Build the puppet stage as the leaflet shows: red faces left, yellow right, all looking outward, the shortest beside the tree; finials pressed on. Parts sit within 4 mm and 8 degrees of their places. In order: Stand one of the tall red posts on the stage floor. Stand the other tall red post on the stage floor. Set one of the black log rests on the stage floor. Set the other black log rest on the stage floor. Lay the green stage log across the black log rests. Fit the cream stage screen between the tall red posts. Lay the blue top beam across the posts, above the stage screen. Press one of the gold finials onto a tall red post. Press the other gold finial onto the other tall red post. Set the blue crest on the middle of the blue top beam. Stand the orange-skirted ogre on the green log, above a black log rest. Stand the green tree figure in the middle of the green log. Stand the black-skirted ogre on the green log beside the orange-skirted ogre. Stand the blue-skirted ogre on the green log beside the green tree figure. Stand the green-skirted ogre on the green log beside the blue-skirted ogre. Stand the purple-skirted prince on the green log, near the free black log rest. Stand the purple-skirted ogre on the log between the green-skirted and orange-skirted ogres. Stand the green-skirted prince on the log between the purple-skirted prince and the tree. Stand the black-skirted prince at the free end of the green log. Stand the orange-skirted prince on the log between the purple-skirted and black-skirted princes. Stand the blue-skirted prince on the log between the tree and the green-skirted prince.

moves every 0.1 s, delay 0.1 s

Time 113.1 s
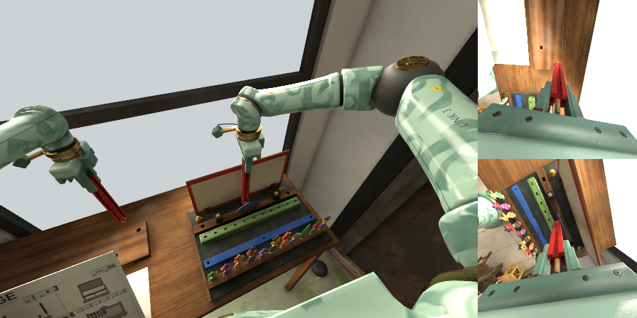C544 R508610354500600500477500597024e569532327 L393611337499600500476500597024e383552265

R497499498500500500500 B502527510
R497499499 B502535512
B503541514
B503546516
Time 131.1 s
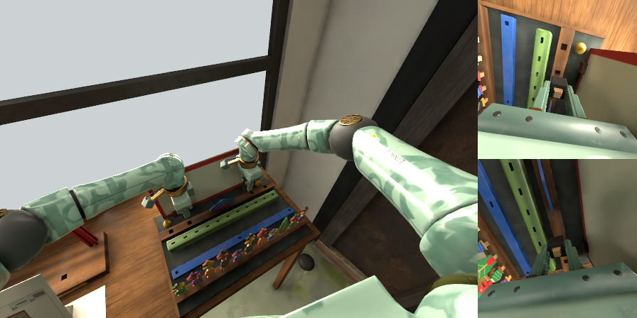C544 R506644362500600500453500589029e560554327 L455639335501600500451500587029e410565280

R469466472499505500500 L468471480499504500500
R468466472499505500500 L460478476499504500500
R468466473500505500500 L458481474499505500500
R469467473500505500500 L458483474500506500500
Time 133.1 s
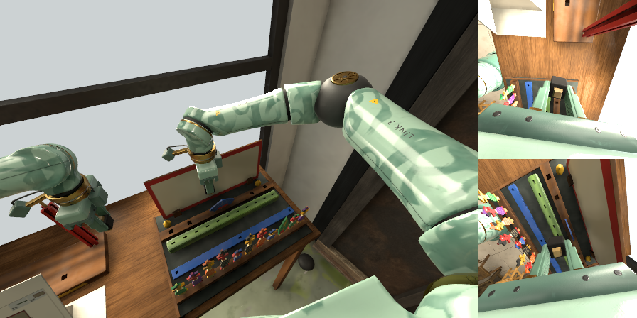C544 R479614338501600500467500594029e547538328 L412616310500600500468500595029e374541251

Re501500500 Le507474508
L500499500e509473509
Le510475509
hold
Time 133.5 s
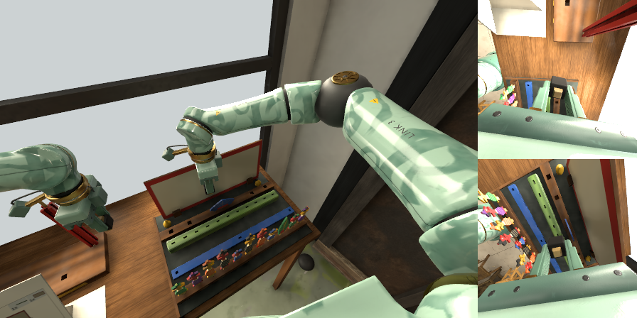C544 R479614338501600500467500594029e547537328 L412615310500600500468500595029e377529255

hold
L499499499
hold
hold
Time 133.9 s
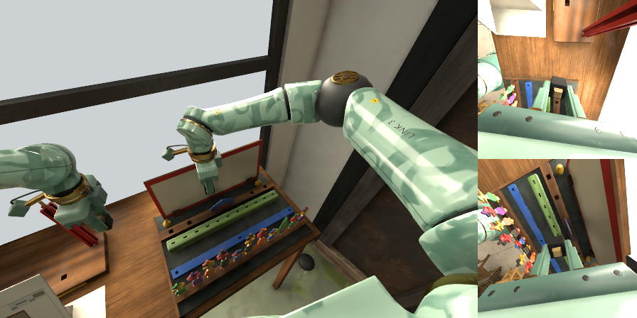C544 R479614338501600500467500594029e547537328 L412615310501600500467500595029e379525256

hold
B500504501
B500510503
B500517505
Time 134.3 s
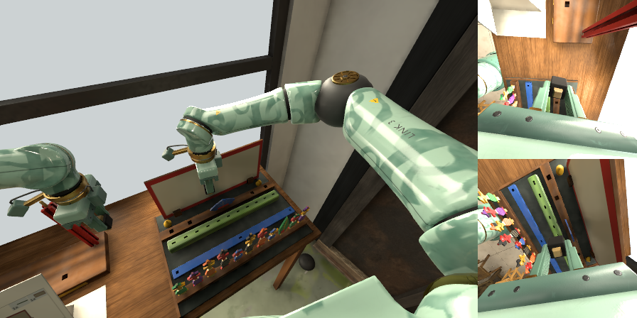C544 R478614338500600500467500594029e546537328 L412615310500600500468500595029e378525256

R498500498500500500500 B499522507
B499528508
R500499499 B499533509
B499537511
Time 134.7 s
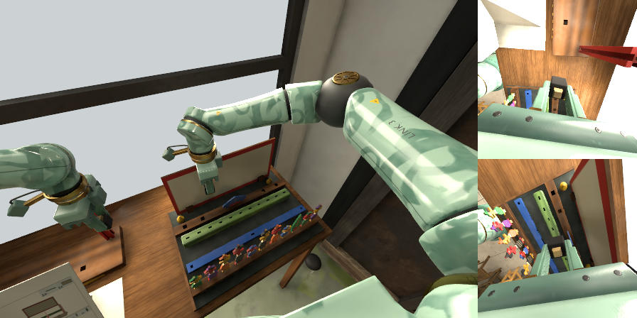C544 R479614338500600500467500594029e549537328 L412615310500600500468500595029e380525257

B498541512
B498546513
B499549514
B499550515
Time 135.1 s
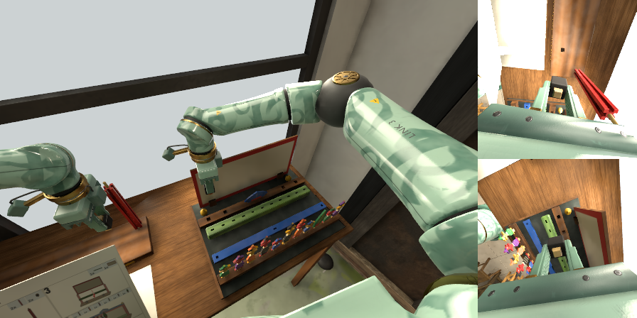C544 R479614338500600500467500594029e550537329 L412615310500600500468500595029e381525257

B498551515
B498553515
B498553515
B498552515
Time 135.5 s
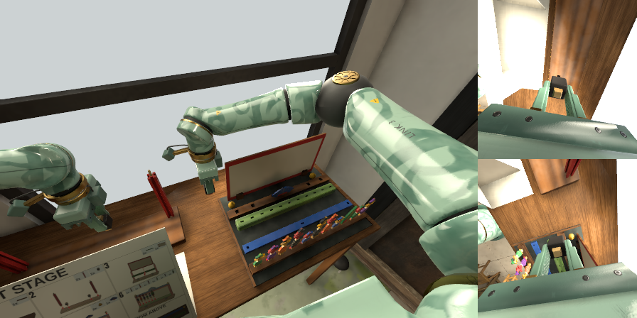C544 R479614338500600500467500594029e550537329 L412615310500600500468500595029e381525257

B498551515
B498549514
B498545513
B499542513
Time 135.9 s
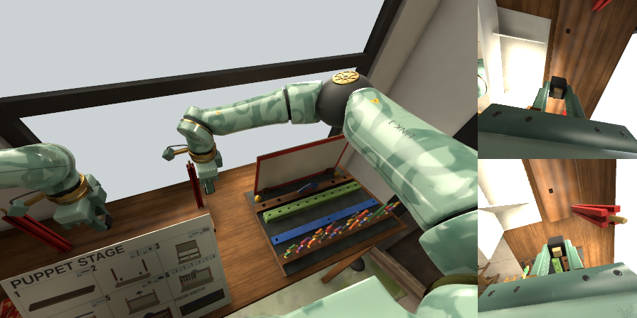C544 R479614338500600500467500594029e550537329 L412615310501600500468500595029e381525257

B499538512
B499534510
B499529508
B499523506
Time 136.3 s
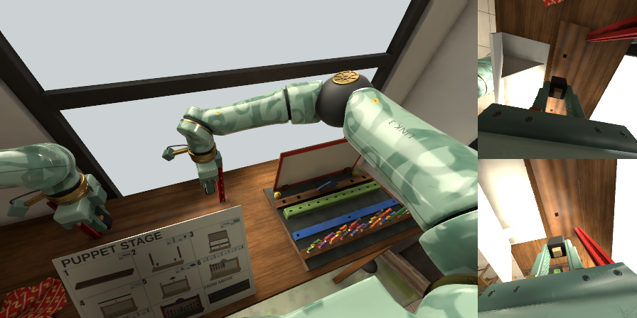C544 R479614338500600500467500594029e549537328 L412615310501600500468500595029e381525257

B499517505
B500511503
hold
hold
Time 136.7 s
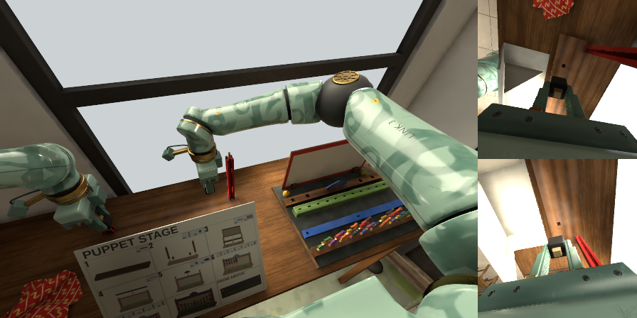C544 R479614338500600500467500594029e548537328 L412615310501600500468500595029e379525256

hold
hold
hold
hold
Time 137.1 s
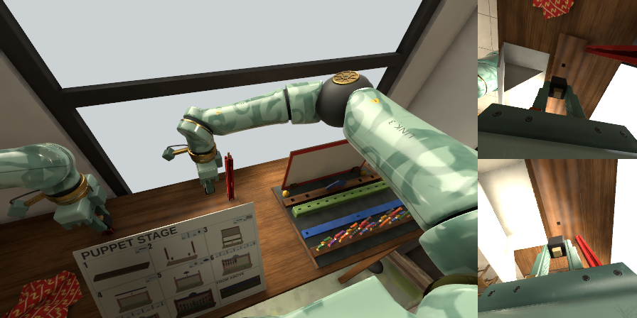C544 R479614338500600500467500594029e547537328 L412615310500600500468500595029e379525256

hold
hold
R501513500 L500512502e499515503
R501527501 L499525505e499524506
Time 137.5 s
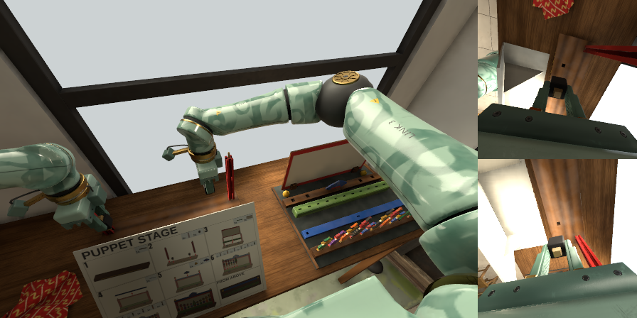C544 R479616338500600500467500594029e546539328 L412617310500600500468501595029e378528257

R501539502 L497537508
R501546503 L497543509
R501549503500501501500 L498546509500501500500
R502549502 L499546509
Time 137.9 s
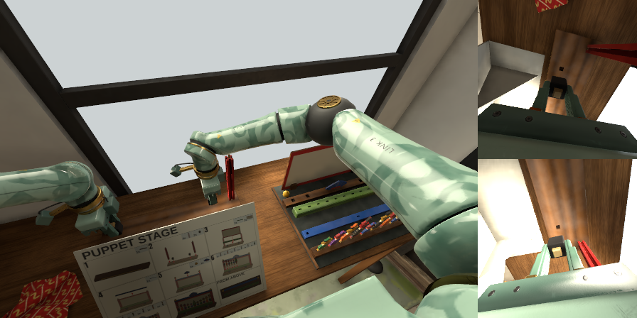C544 R479633339500600500467501594029e545548327 L411633313501600499468501595029e380537260

R502546501 L499543506
R502540501500500500500 L499538504
R501529501 L500527502
R500518501 L500517500
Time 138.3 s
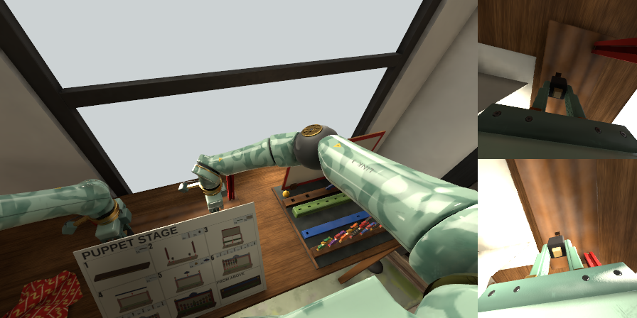C544 R480652339500600499468501595029e541561324 L410652316501600498468502595029e385551265

R500508500 L500508500
hold
hold
R500500499
L500501499
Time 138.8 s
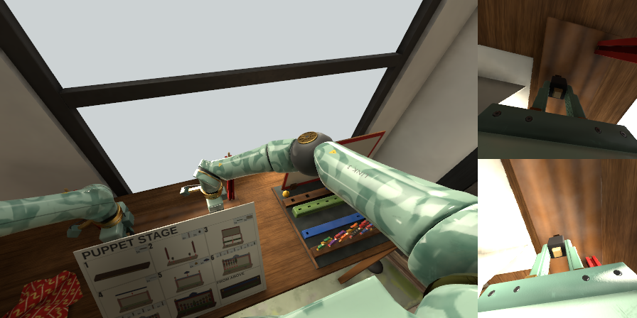C544 R480656340500600499468501595029e540564323 L410655316501600499468501595029e386554266

R499501498 L499503499501499500500e501499502
R499503498 L499504499
R500504499 L500504499
R501504500 L501504500
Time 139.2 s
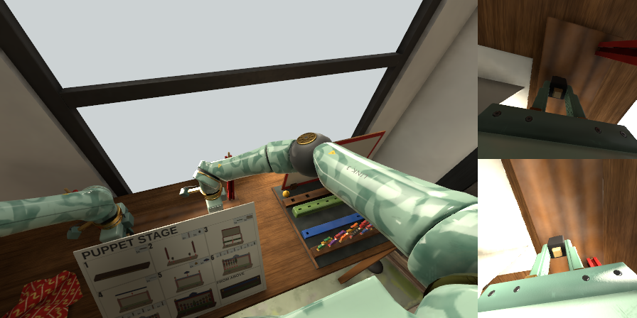C544 R479657339500600499468501595029e539565322 L410656316501600500467500595029e386554266

R500504500 L501504500
R500504500 L500504500
R500504499501500500500 L500504500
R500504499 L500504500
